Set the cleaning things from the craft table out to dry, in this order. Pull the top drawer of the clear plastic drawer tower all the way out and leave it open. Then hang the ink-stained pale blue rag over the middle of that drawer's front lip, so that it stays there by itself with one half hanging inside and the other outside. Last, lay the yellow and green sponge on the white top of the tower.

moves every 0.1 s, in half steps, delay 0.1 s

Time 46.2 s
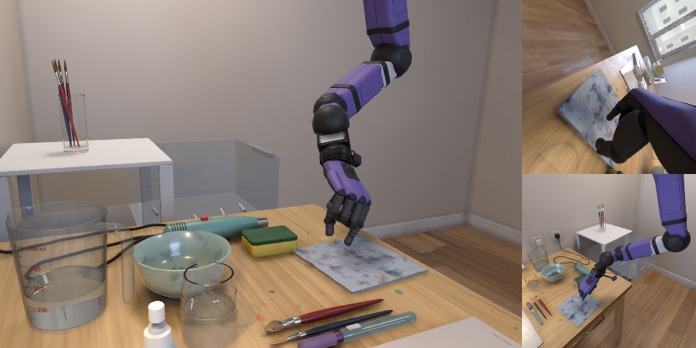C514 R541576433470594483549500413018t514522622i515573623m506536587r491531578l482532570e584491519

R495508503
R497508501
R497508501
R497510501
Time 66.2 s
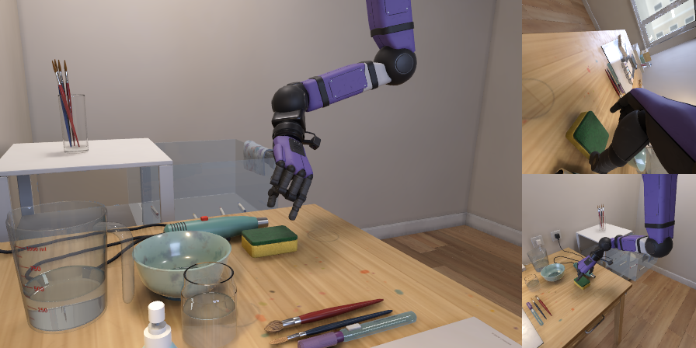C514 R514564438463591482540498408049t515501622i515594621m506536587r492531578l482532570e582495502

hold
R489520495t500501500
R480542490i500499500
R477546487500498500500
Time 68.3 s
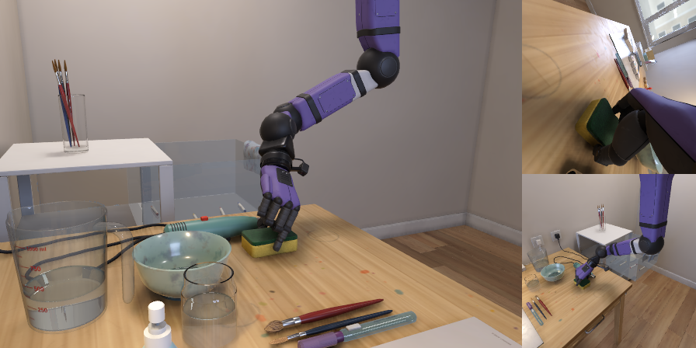C514 R508578434463591482540498408033t514512623i515586623m506536587r492531578l482532570e572497501

Rt501508499i501490501
Rt502527493i502470498m500499497r500499496l501499497
Rt504543484i505452490m500498496l502499496
Rt505544480i506452484m500498496r500499496
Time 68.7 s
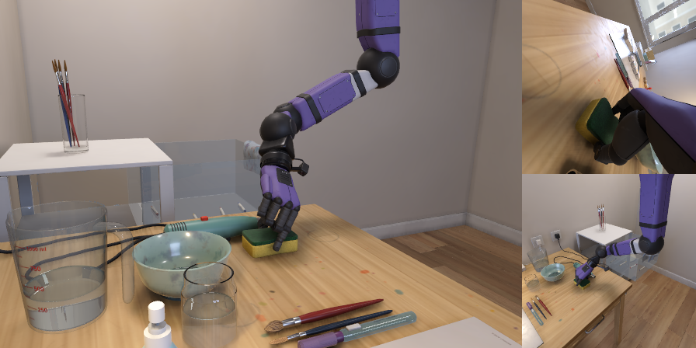C514 R508578434463591482540498408017t515522621i515574623m506536585r492531576l482532569e572497501

Rt505538482i506460482m500498496r500499496l502500496
Rt504525490i503473489m501498496r500499496l501499496
Rt504520493i502482493m501499496r500499496l501499496
Rt503514496i500491497m500499496r500499496l501499496
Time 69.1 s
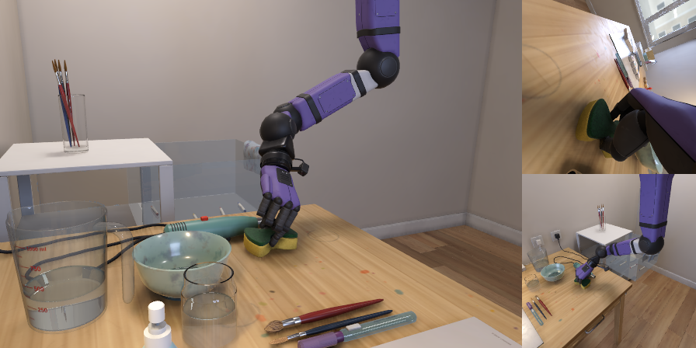C514 R508578434463591482540498408001t514531620i518560621m507533580r492530572l483531563e572497501

Rt502508498i498497499m500499496r500499496l501500496
Rt502506499i499497500m500499496r500499496l501500497
R498488499500502500500t502506499i500497500m500499496r500499496
R496468499500504500500t501506499i500495500m500500497r500500497l500501500
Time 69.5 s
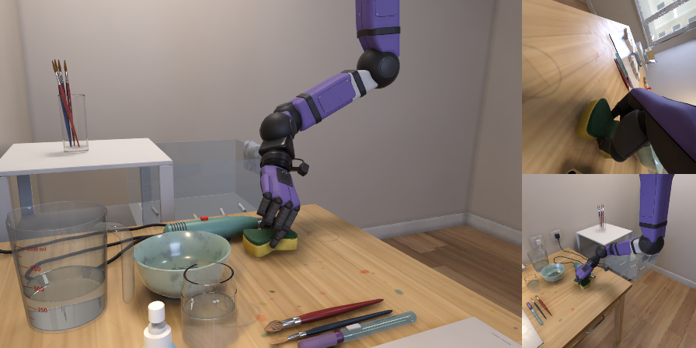C514 R508578434463591482540498408010t514526622i515570623m507532575r492528568l484530559e572497501

R494446498500506500500t501507499m500501500r499501499l500501502
R490428499500510500500t501507499i500493500m500501503r499502501l500501504
R479420508500516500500m500501506r499501503l500500506
R468422523500522500500t501508498i501494499m500501506r500501504l500500506
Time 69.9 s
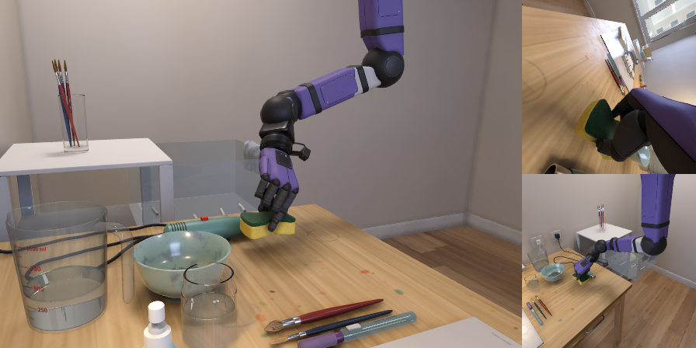C514 R506565434462591485534498406015t514523623i515572623m507533575r492529568l483531560e576496502

R452430540500528500500i501495499m500502505r500501503l500501505
R444440552500534500500m500502504r500501502l500501504
R438446558500536500500r500500502l500501503
R437450560500536500500t501508499m499501502l500500503
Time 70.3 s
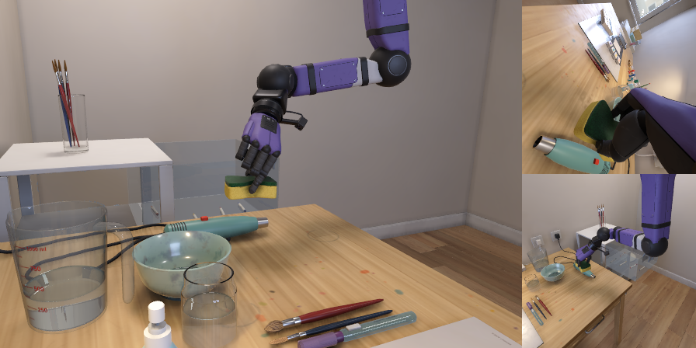C514 R495550444460591493512498401017t514522623i515572623m507535582r492531574l482531566e578496498

R433452561500536500500m499500502r500500501
R432456563500538500500
R427460566500538500500
R427466566502536501500m500500501l500501501
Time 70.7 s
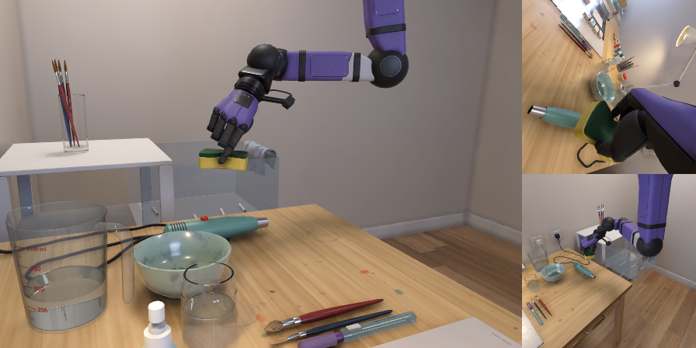C514 R481540458460591504484497401018t514521623i515572623m506535584r492531575l482531568e573497495

R425472567502536501500
R424480569500536500500
R422488570500534500500
R422494570502534501500l501500501
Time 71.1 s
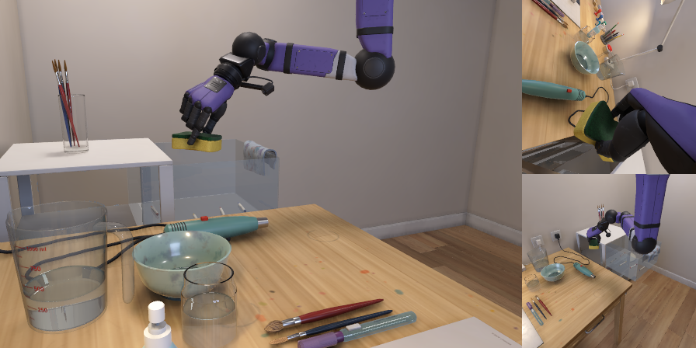C514 R464535473462592514458497409018t514521623i515572623m506535584r492531576l482532568e563498496

R422496568502534501500
R422498570502534501500r499500500
R420500569502534501500
R422500570502534501500
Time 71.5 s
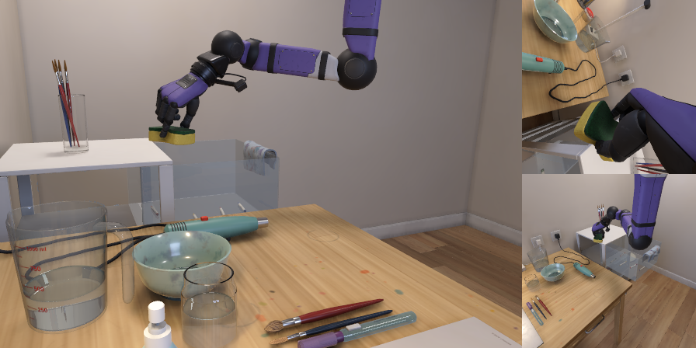C514 R447534489468592524437498423018t514521623i515572623m506535584r491531576l482532568e554498498

R422500570502532501500
R422500570502532501500
R423502566501532503500
R429506560501530503500
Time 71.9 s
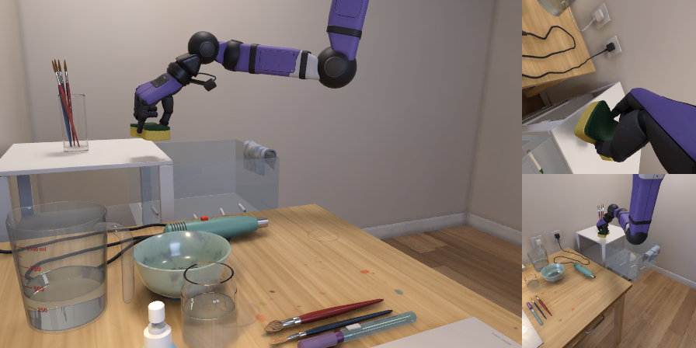C514 R430535505475592531420498441018t514521623i515572623m506535584r491531576l482532568e542496501

R443514549502522501500
R462524534502514501500
R479536521502508501500
R486544510
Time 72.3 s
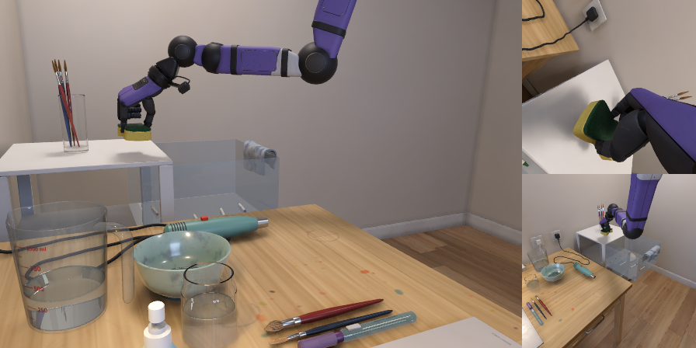C514 R419538515480592535412498453018t514521623i515572623m506535584r491531576l482532568e534495502

R489544507
R491540508
R494528505
R497512501
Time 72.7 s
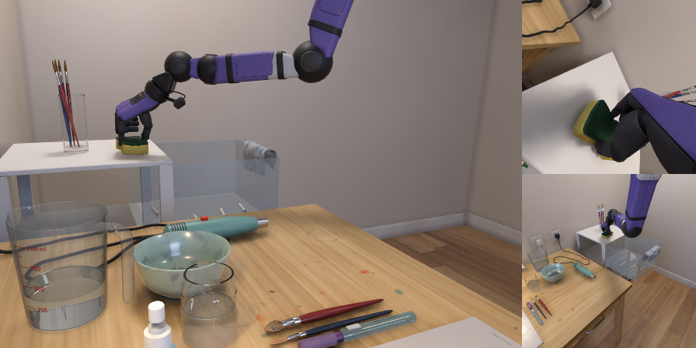C514 R417547516480591535411498454018t514521623i515572623m506535585r491531576l482532568e532494502

hold
hold
Rt501507499i500498500
Rt501496500i500507500m500501501r500500501l500501501
Rt501484499i500518499m500501502l500501502
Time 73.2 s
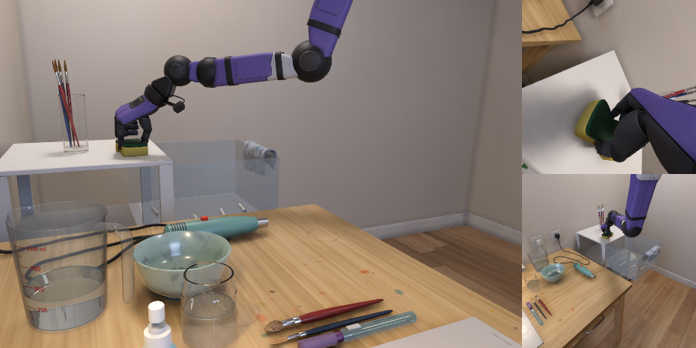C514 R417548516480591535411498454020t514520624i515574623m506535585r491531576l482532568e532494502

Rt501482498i500519498r500500501
Rt501484498i500515498
Rt500492499i500507499
Rt500498500i500501500
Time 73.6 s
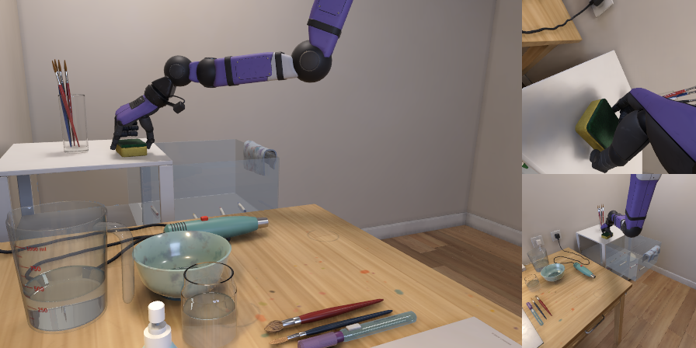C514 R417548516480591535411498454050t515500622i515595621m506536586r491531578l481532570e532494502

hold
R504488495
R508466488
R518446483500502500500
